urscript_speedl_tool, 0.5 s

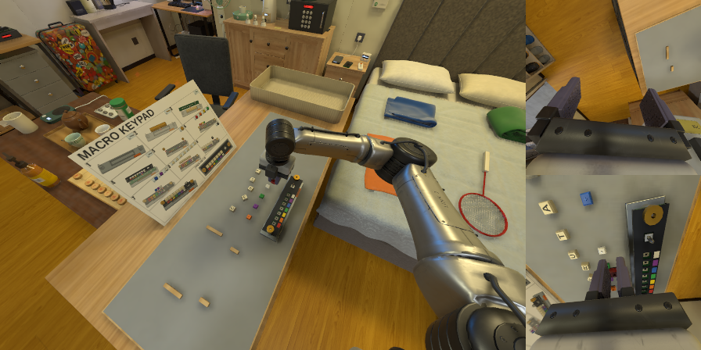R 42 478 335, -1 100 1, 89 1 -46, 13. L -449 234 -108, 0 100 0, 87 0 50, 94. Base. Head -30 54. Camera 571, 0 81 58, 100 0 0

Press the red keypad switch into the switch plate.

speedl(in_tool([-0.194, 0.095, 0.002, -0.02, 0.00, 0.02]), a=5) # right
rq_move(254) # right
speedl(in_tool([0.000, 0.000, 0.000, 0.00, 0.00, 0.00]), a=5) # left
rq_move(0) # left
set_base([0.000, 0.000, 0.000])
set_head([0.00, 0.00])
